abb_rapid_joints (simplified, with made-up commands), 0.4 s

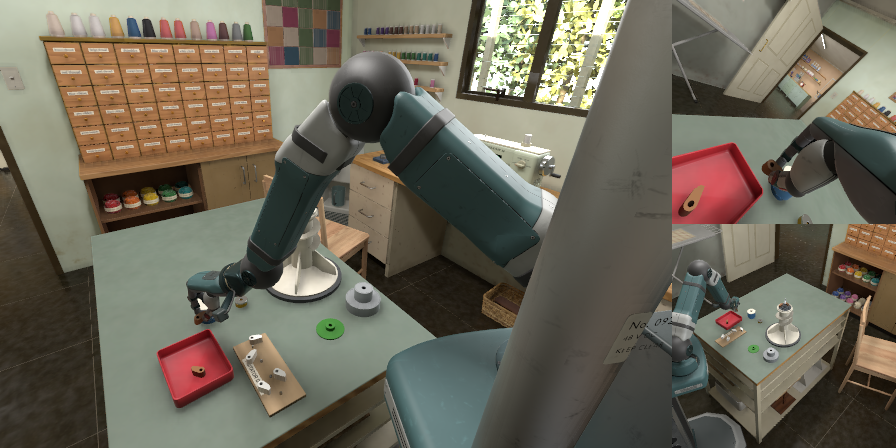R joints -53 46 107 -27 2, 430 511 115, 16 24 -96, 60 75 29, 1, tips 15 35 124, 16 59 126, 7 44 68. Torso joints 693. Base. Camera -176 328 635, 87 -16 -46, -17 -99 2
MoveAbsJ [-52.6,46.5,107.3,-27.4,1.8], v10, fine, tool0;
g_MoveTo 1.2;
Set_thumb [15.4,35.3,124.1];
Set_index [15.9,58.9,126.0];
Set_middle [6.7,44.1,68.2];
Set_torso [693.3];
Set_base [0.0,0.0,0.0];

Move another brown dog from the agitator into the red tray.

MoveAbsJ [-55.1,56.9,102.6,-34.5,2.2], v200, fine, tool0;
g_MoveTo 0.0;
Set_thumb [16.0,40.3,123.4];
Set_index [16.5,54.5,124.1];
Set_middle [6.6,44.0,68.0];
